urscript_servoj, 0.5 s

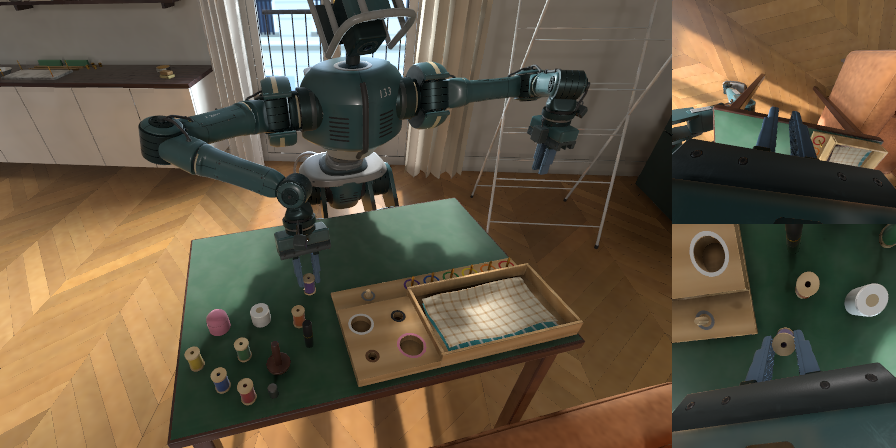R joints 104 54 -114 119 -102 68 61, 441 -215 62, 24 3 -97, 11 -99 0, 26. L joints 109 93 -91 120 98 -106 -62, 320 424 184, 1 1 -100, 100 1 1, 16. Torso joints 287. Base. Camera 1037 -274 666, -78 16 -61, 23 97 -3
servoj([1.8135, 0.9464, -1.9930, 2.0823, -1.7811, 1.1795, 1.0712]) # right
rq_move(194) # right
servoj([1.9109, 1.6184, -1.5878, 2.0866, 1.7086, -1.8529, -1.0765]) # left
rq_move(218) # left
set_torso([0.287])
set_base([0.000, 0.000, 0.0000])

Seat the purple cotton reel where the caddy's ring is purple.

servoj([1.8834, 0.9009, -1.9126, 2.0709, -1.6601, 1.2695, 1.0314]) # right
rq_move(200) # right
servoj([1.9122, 1.6177, -1.5858, 2.0853, 1.7101, -1.8554, -1.0766]) # left
